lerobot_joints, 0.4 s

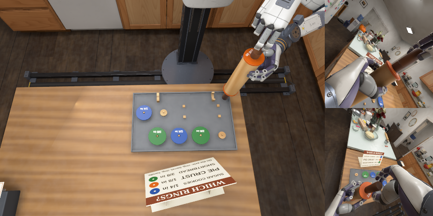R joints 133 -4 -99 63 96 -104 93, 549 58 420, 0 1 -100, 83 -56 -1, 37, tips 15 20 124, 24 72 125, 6 72 125, -10 40 61, -21 39 55. L joints 57 58 -60 124 15 -20 149, 548 64 286, 17 -99 0, -99 -17 0, 52, tips 16 -14 124, 25 -81 126, 7 -82 125, -10 -43 56, -22 -42 51. Torso joints 701. Base. Camera 920 -243 880, -35 1 -94, 3 100 0
{"right_j1.pos": 132.6, "right_j2.pos": -4.1, "right_j3.pos": -98.8, "right_j4.pos": 62.6, "right_j5.pos": 96.0, "right_j6.pos": -104.3, "right_j7.pos": 93.3, "right_grip.pos": 38, "right_thumb_x.pos": 15.0, "right_thumb_y.pos": 20.3, "right_thumb_z.pos": 124.1, "right_index_x.pos": 24.2, "right_index_y.pos": 72.1, "right_index_z.pos": 125.3, "right_middle_x.pos": 5.9, "right_middle_y.pos": 71.8, "right_middle_z.pos": 124.8, "right_ring_x.pos": -9.7, "right_ring_y.pos": 40.4, "right_ring_z.pos": 60.6, "right_little_x.pos": -21.3, "right_little_y.pos": 39.1, "right_little_z.pos": 54.9, "left_j1.pos": 56.6, "left_j2.pos": 57.6, "left_j3.pos": -60.3, "left_j4.pos": 123.8, "left_j5.pos": 15.2, "left_j6.pos": -19.6, "left_j7.pos": 148.9, "left_grip.pos": 55, "left_thumb_x.pos": 15.9, "left_thumb_y.pos": -14.2, "left_thumb_z.pos": 124.2, "left_index_x.pos": 24.6, "left_index_y.pos": -81.5, "left_index_z.pos": 125.6, "left_middle_x.pos": 6.9, "left_middle_y.pos": -81.6, "left_middle_z.pos": 125.5, "left_ring_x.pos": -10.3, "left_ring_y.pos": -43.0, "left_ring_z.pos": 56.0, "left_little_x.pos": -22.3, "left_little_y.pos": -42.1, "left_little_z.pos": 51.0, "t1.pos": 701.0, "forward.pos": 0.0, "left.pos": 0.0, "turn_left.pos": 0.0}

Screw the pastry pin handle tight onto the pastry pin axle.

{"right_j1.pos": 126.5, "right_j2.pos": 11.4, "right_j3.pos": -88.8, "right_j4.pos": 77.6, "right_j5.pos": 94.8, "right_j6.pos": -82.1, "right_j7.pos": 52.7, "right_grip.pos": 37, "right_thumb_x.pos": 15.0, "right_thumb_y.pos": 21.3, "right_thumb_z.pos": 124.1, "right_index_x.pos": 24.2, "right_index_y.pos": 72.1, "right_index_z.pos": 125.2, "right_middle_x.pos": 5.9, "right_middle_y.pos": 72.0, "right_middle_z.pos": 124.8, "right_ring_x.pos": -9.7, "right_ring_y.pos": 41.4, "right_ring_z.pos": 64.6, "right_little_x.pos": -21.3, "right_little_y.pos": 39.0, "right_little_z.pos": 57.9, "left_j1.pos": 56.5, "left_j2.pos": 57.6, "left_j3.pos": -60.4, "left_j4.pos": 123.6, "left_j5.pos": 15.2, "left_j6.pos": -19.5, "left_j7.pos": 148.9, "left_grip.pos": 39, "left_thumb_x.pos": 17.3, "left_thumb_y.pos": -54.2, "left_thumb_z.pos": 112.2, "left_index_x.pos": 21.8, "left_index_y.pos": -60.5, "left_index_z.pos": 121.6, "left_middle_x.pos": 6.6, "left_middle_y.pos": -60.5, "left_middle_z.pos": 120.1, "left_ring_x.pos": -10.6, "left_ring_y.pos": -42.5, "left_ring_z.pos": 55.7, "left_little_x.pos": -21.9, "left_little_y.pos": -42.1, "left_little_z.pos": 51.0, "t1.pos": 700.5, "forward.pos": 0.0, "left.pos": -0.1, "turn_left.pos": 0.0}
